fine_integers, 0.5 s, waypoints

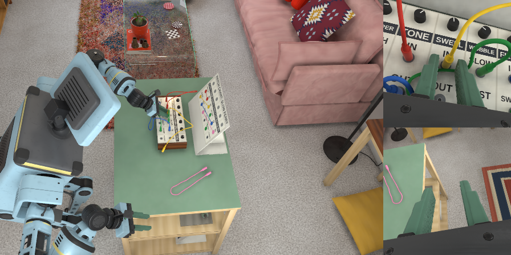R 459 -377 1068, 81 7 -58, 9 -100 1, 34. L 590 321 820, 75 1 -66, 1 -100 0, 22. Base. Camera 458 -878 2350, 14 58 -81, 99 -12 8
45877,-37708,106755,-27592,-1343,-14194,3369,59044,32115,81964,-28646,-187,-12864,2221,0,0,0

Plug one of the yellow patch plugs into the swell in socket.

45879,-37671,106756,-27593,-1344,-14191,3369,57417,32099,83798,-28644,-183,-12857,2238,0,14,1
